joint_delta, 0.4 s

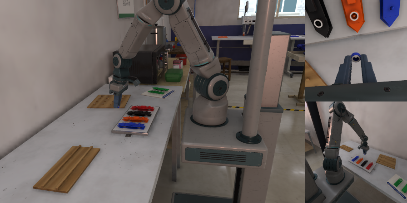R joints -32 24 -44 125 35 29 -30, 502 -43 89, 22 -3 -98, 12 99 0, 16. Torso joints 486. Base. Camera 127 945 499, 18 -92 -36, -98 -18 -3

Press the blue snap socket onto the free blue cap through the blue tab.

R352439475597463445570484 B500500500
